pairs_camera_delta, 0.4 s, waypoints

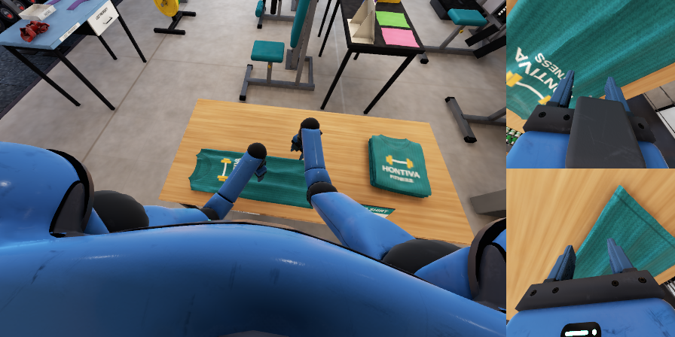R 243 -83 925, 0 44 90, 59 73 -35, 58. L 16 31 869, 0 43 90, 59 73 -35, 58. Base. Camera 885, 0 -43 -90

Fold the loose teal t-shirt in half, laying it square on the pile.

R: position x=-16 y=-5 z=+3 rotation rx=+0.2 ry=-4.5 rz=-9.4 | L: position x=+56 y=+28 z=-13 rotation rx=-0.4 ry=-4.2 rz=-9.1 | base forward=+0 left=+0 turn_left=+0.0
